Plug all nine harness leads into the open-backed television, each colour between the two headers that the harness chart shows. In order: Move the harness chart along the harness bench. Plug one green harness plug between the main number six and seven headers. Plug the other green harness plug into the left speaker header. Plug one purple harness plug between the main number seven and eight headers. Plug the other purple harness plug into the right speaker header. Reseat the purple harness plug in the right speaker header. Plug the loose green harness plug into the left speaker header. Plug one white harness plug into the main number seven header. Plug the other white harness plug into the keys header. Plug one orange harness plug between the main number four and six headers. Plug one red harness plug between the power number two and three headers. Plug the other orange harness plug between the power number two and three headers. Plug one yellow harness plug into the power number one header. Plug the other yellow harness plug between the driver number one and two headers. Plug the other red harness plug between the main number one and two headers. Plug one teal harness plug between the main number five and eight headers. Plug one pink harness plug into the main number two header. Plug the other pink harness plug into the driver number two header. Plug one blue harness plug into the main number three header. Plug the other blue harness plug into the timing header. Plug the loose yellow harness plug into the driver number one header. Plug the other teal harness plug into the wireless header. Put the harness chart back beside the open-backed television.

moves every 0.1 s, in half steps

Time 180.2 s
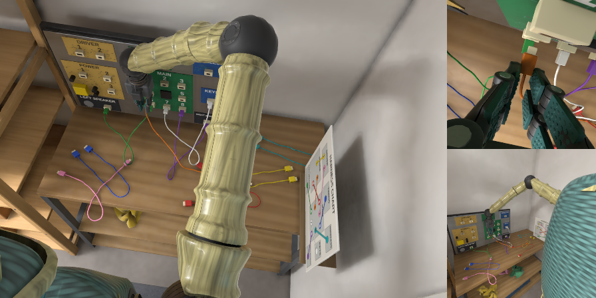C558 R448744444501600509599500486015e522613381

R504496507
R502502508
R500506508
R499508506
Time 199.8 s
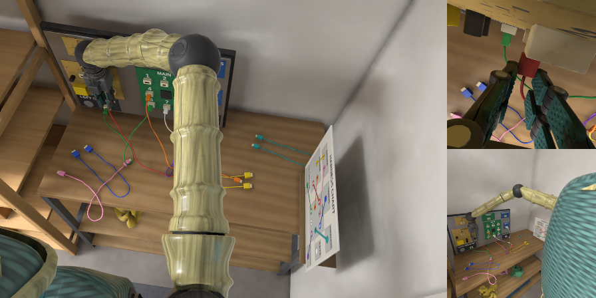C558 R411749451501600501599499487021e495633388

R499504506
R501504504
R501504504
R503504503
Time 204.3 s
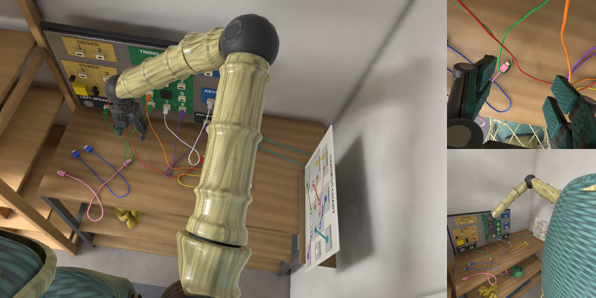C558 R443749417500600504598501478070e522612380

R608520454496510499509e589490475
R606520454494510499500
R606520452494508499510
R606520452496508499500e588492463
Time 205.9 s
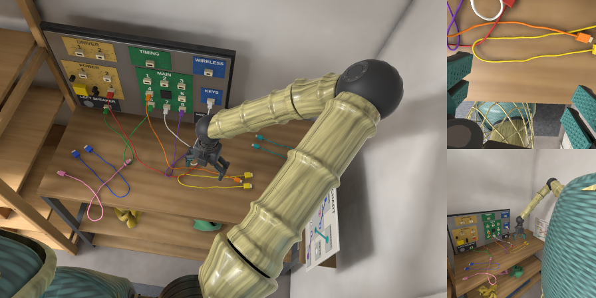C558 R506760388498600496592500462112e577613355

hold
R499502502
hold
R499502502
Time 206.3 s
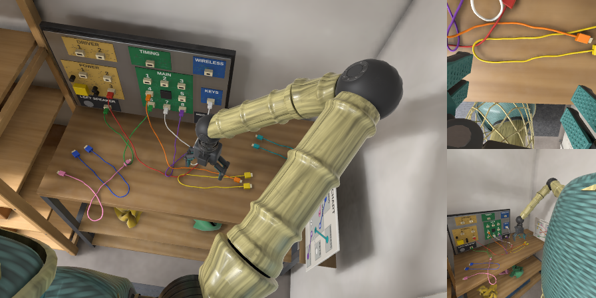C558 R506760389498600496592500462112e577613355

hold
hold
hold
R499520523501506498491
R501540547505512497482
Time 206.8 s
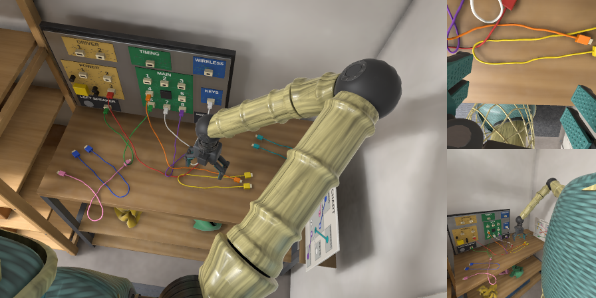C558 R506761391498600496592500460108e575614357

R499550558505516497500e469524534
R499548558505516497492e472526531
R503546555507514496500e471526532
R502542551507514496500e472520527
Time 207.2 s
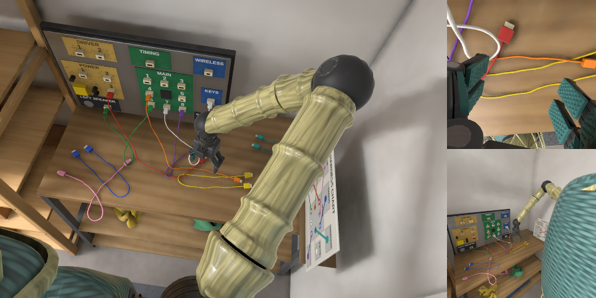C558 R506771402501600499587499451085e568620365

R500528533506510499500
hold
hold
hold
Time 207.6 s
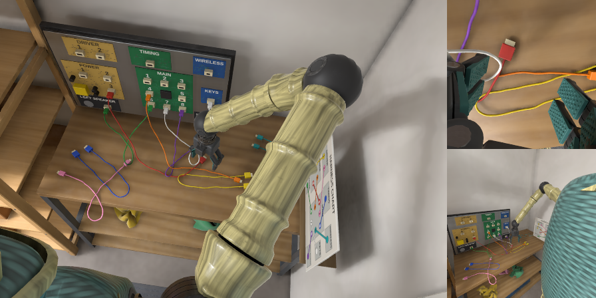C558 R506775408502600502584500446086e565622367

hold
hold
R503502493493508504460
R505506486488514509460
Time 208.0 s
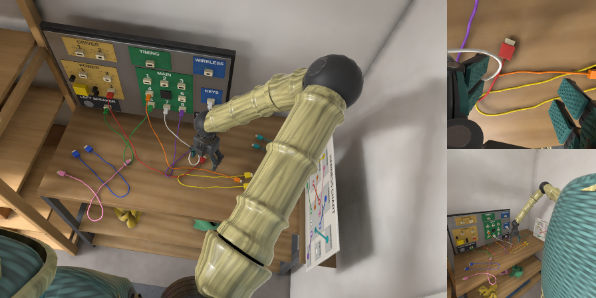C558 R506775407501600500583499444085e566623367

R505528486490512509460
R501550494493506504464e504536509
R496558499e494536516
R495552503
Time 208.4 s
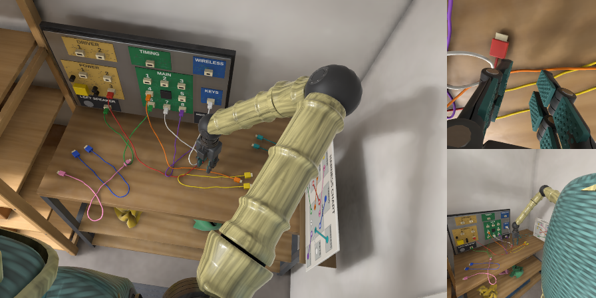C558 R507784406497600494580499440034e568631368

R484532510
R472512519
R465502525502500501500
R467502524
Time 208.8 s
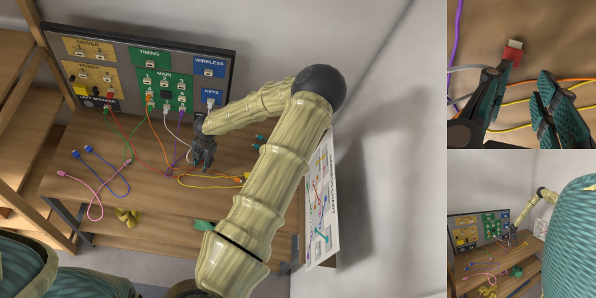C558 R502788409497600495580499440034e562634372

R477508516
R488516509
R497520503e495514505
R498522500e500512502
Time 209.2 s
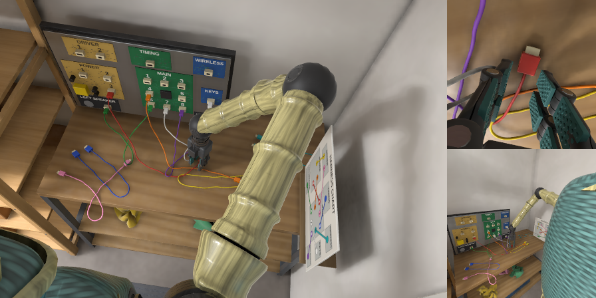C558 R499790412497600495580500440034e559637375

R500514498
hold
R500504500500500500466
hold
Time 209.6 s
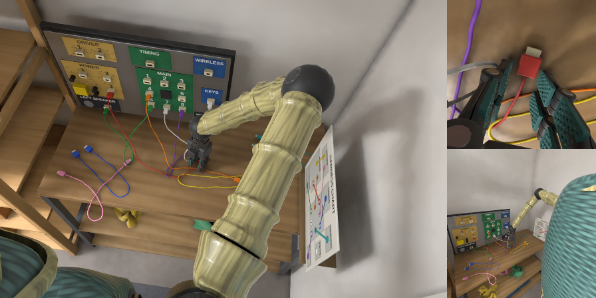C558 R499792412497600495580500440034e558638375

R500502500
hold
hold
hold
hold
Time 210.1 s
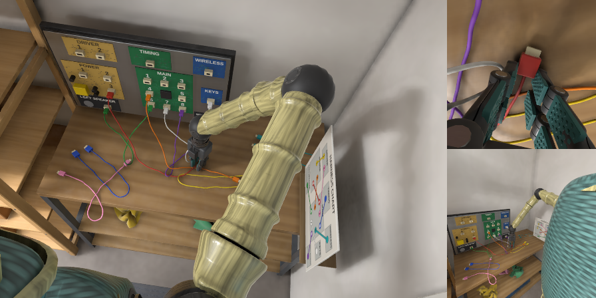C558 R499792412497600495580500440021e558638375

R500486500500502500500
R501472498499506504500
R511472487491522525500e561488463
R523482476484538545500e605512438
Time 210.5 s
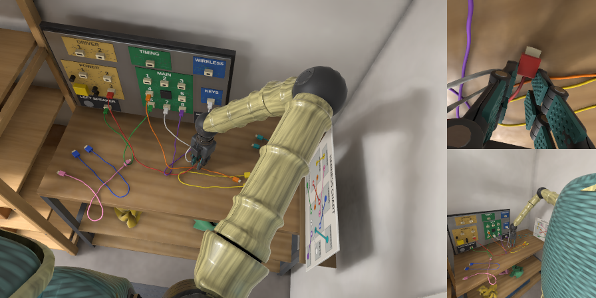C558 R500787410485598492572505431021e564635372

R529488475482548547500e622530424
R526494471480554538500e611542424
R513496466480556521500e566516449
R499494463481552505500e516478482
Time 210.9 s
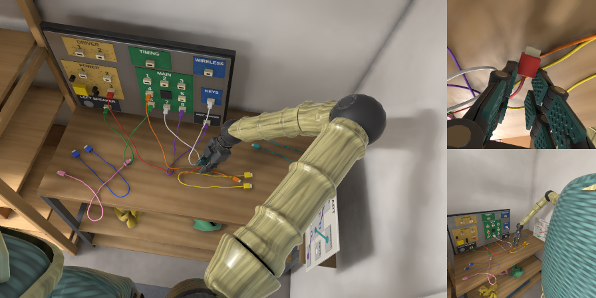C558 R505786405460591490542509410021e584641359

R488494468485544489500e459442520
R485498471491534480500e418422544
R484500475494530475500e393410552
R489498478496526476500e375414552
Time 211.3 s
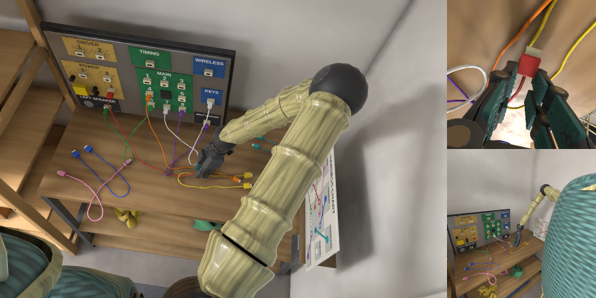C558 R502785398470595494512498401021e569627366

R494500483499520478500e360420552
R499504488501516477500e352430545
R500506490503514477500e343442539
R495504489503514479500e337450533
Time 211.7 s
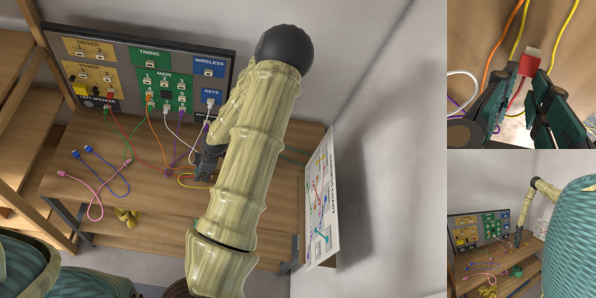C558 R502785395483599497501498400021e539614376

R491500488503514479500e333460525
R493506489502512481500e358478517
R496518493502508489500e418500511
R499530496e467516510
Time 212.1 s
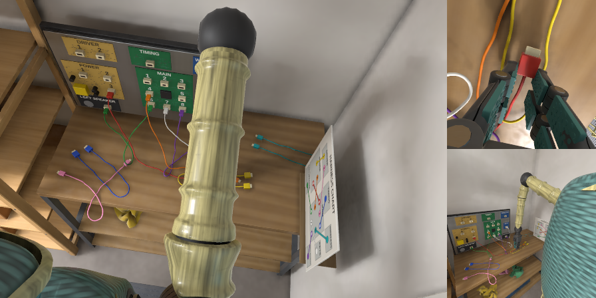C558 R501787393496600500491500400021e511610381

R501534498500502500500
R500528498
hold
R498504499
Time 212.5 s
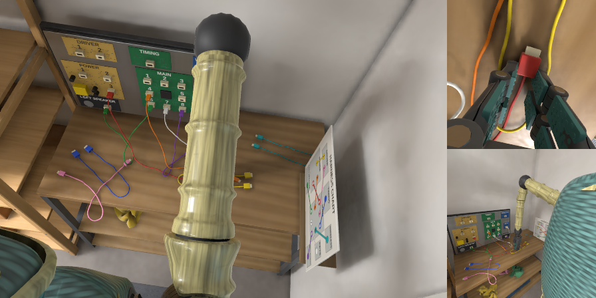C558 R501791393496600500491500400021e509615383

hold
hold
hold
R500500500500500500513
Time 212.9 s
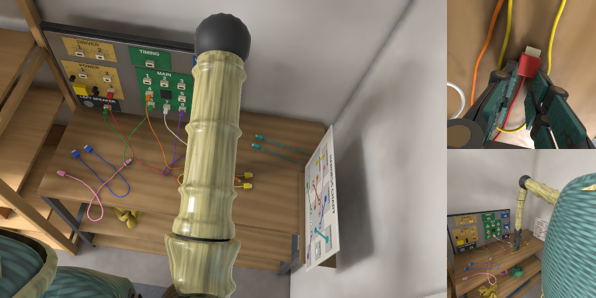C558 R501791393496600500491500400021e509615383

R500498500
R500484498
R500466498500500502516
R500440500
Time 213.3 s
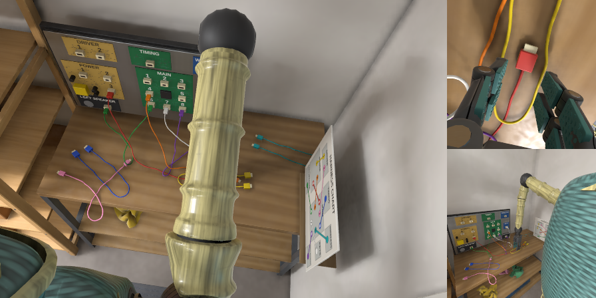C558 R501786393495600501491500400051e511611381

R500424500
R500448498
R500484498
hold
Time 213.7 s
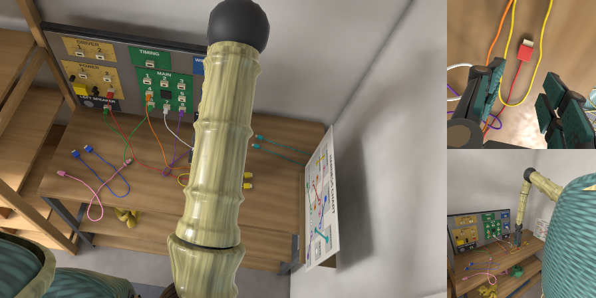C558 R501777393495600501491500400050e515601376

hold
R500502500
hold
hold
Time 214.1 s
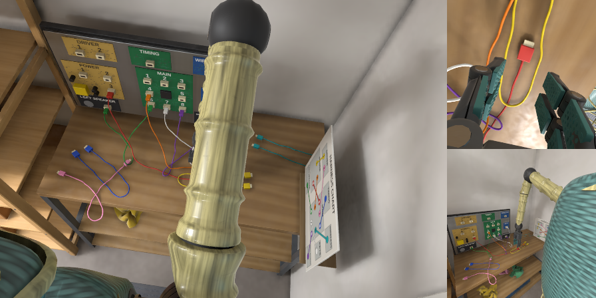C558 R501777393495600500491500400050e515601376

R500502498
hold
hold
hold
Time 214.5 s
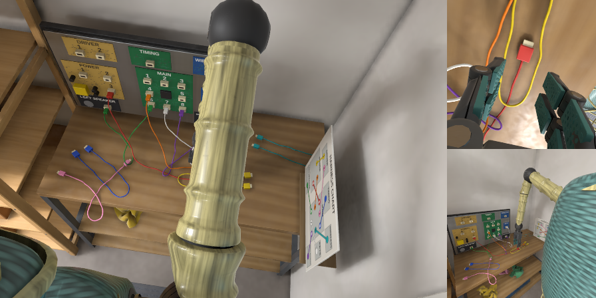C558 R501777393495600500491500400050e515601376

hold
R502502500
R506502499498502499500
R511502495496502499500
R517504494494500499500e552500492
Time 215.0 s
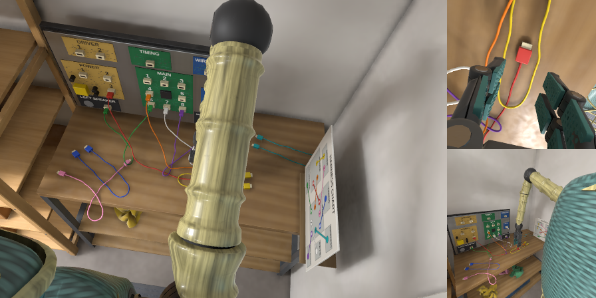C558 R502777393495600499490499401050e517602376

R524504496494500499500e567504488
R530504497495502497500e573506487
R534504498495502495500e576508484
R540504503497502495500e580510481
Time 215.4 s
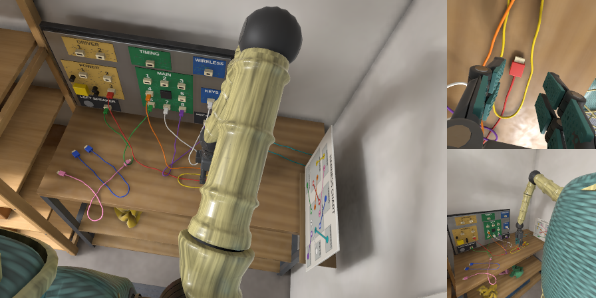C558 R508777392496600495489495401050e532604374

R545504506499502494500e583512478
R547504507500502492500e583514476
R547506509502504491500e576514476
R546504512504504491500e566516476
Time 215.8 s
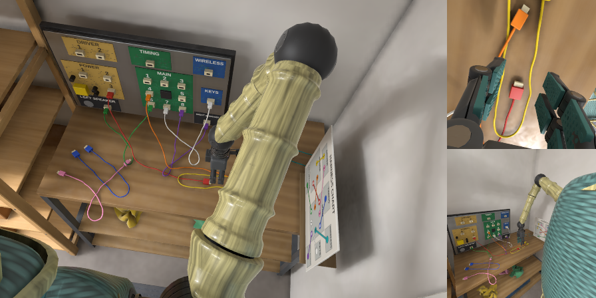C558 R519778393502600494487495401050e549608370

R543502515504504491500e560512475
R538502514504504493500e550510478
R531502511504502493500e541508480
R522502507505502495500e529504485
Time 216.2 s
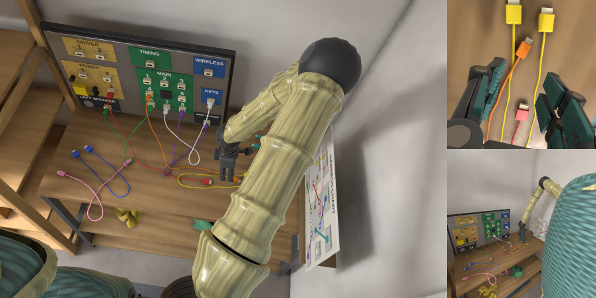C558 R527778396507600497484498401050e561612366

R511502504503502497500e516500490
hold
hold
hold
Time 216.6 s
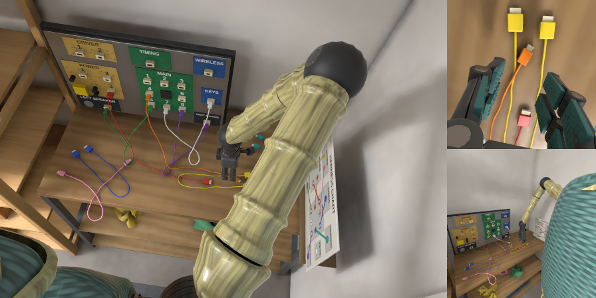C558 R529778397509600498483500401050e563613365

hold
R500520502500506502487
R502538501501510504500
R504544501501510506500e512530505
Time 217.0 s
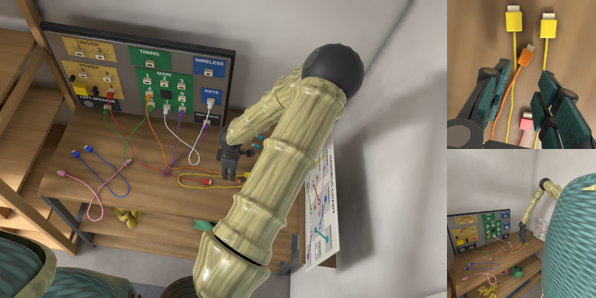C558 R529782397507600498480500402037e562616367

R503540503501510506500e513528503
R502532500e505522505
R500524500e501510504
R498520500e497508505
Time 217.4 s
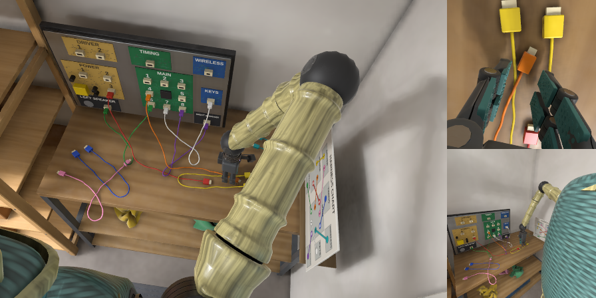C558 R530789397505600498475499403037e563622368

R498518499e497506505
R500512498
hold
hold
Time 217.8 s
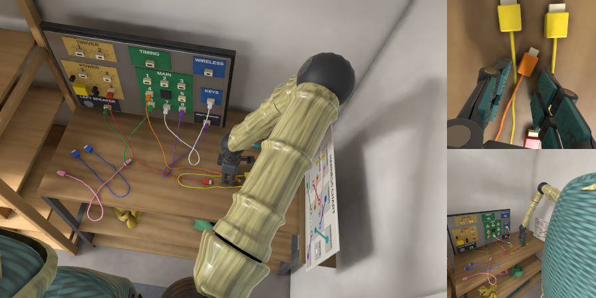C558 R530792397505600498475500403037e562624369

R498500499500500500463
hold
R500502500
hold
